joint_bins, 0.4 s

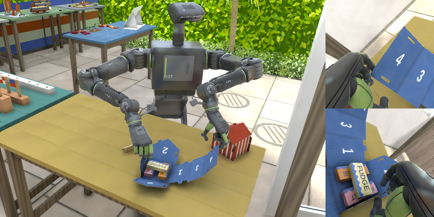R joints 79 51 -89 97 58 -43 36, 583 -190 866, 13 7 -99, 91 38 15, 13, tips 17 27 106, 17 67 108, 6 43 74, -10 40 66, -21 39 60. L joints 101 18 -104 82 68 -82 109, 599 81 935, 4 -15 -99, -76 -64 7, 33, tips 15 -14 110, 15 -80 111, 6 -44 75, -9 -40 66, -21 -39 60. Torso joints 364. Base. Camera 1516 -239 1578, -88 10 -46, 9 99 5

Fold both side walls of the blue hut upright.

126 128 128 127 127 129 128 35 128 128 128 128 128 128 128 128 128 128 128 128 128 128 128 102 148 120 163 78 140 198 88 128 128 128 128 128 128 128 128 127 128 128 128 128 128 128 128 128 128 128
